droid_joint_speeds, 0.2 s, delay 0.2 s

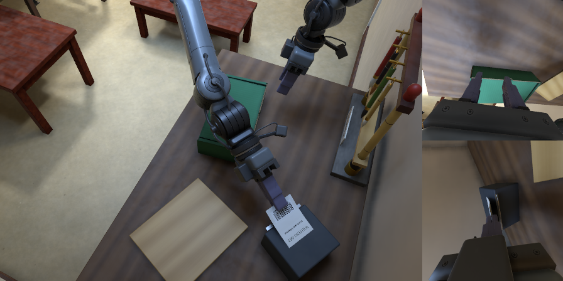R joints 24 2 1 43 -15 -6 85, 701 -208 106, 85 22 -47, -46 -12 -88, 0. L joints 72 8 -117 82 -43 -9 34, 411 -46 129, 1 -27 -96, 80 -58 17, 44. Torso joints 649. Base. Camera 895 -438 760, -51 19 -84, 35 94 0

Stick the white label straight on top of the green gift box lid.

[-0.45, 0.10, 0.04, 0.92, -0.27, -0.50, 0.17, 1.00, 0.00, 0.00, 0.00, 0.00, 0.00, 0.00, 0.00, 0.53, 0.001, 0.000, 0.000, 0.00]
